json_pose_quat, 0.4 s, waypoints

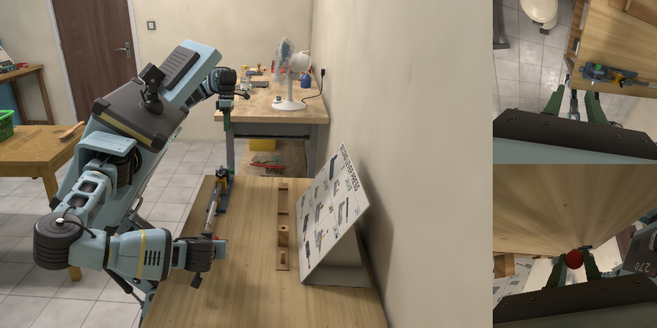R 386 -327 53, -1 86 -52, -100 -2 -2, 29. L 354 267 210, 0 -19 -98, 0 -98 19, 39. Base. Camera 569 -1184 732, -8 90 -43, 100 9 -1
{"right": {"position": [0.386, -0.327, 0.053], "rotation": [0.351, -0.624, 0.607, 0.345], "gripper": 0.029}, "left": {"position": [0.354, 0.267, 0.210], "rotation": [0.095, 0.995, -0.002, 0.000], "gripper": 0.039}, "base": [0.000, 0.000, 0.000]}

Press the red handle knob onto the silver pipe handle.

{"right": {"position": [0.352, -0.315, 0.053], "rotation": [0.329, -0.522, 0.632, 0.469], "gripper": 0.020}, "left": {"position": [0.354, 0.268, 0.210]}}
